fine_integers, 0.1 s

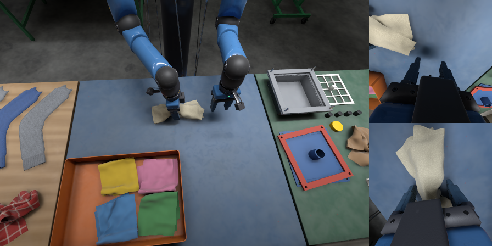R 389 11 33, 0 16 -99, 100 2 0, 80. L 400 194 85, 9 1 -100, -17 99 -1, 51. Base. Camera 738 10 704, -39 5 -92, 0 100 6
38938,1136,3312,-21188,-21586,-1694,7966,39984,19417,8451,-2585,30428,-23,5100,0,0,0

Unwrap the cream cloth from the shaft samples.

38855,1199,4488,-21297,-21699,-1507,7966,39983,19418,8452,-2587,30428,-23,5100,-2,-2,-1
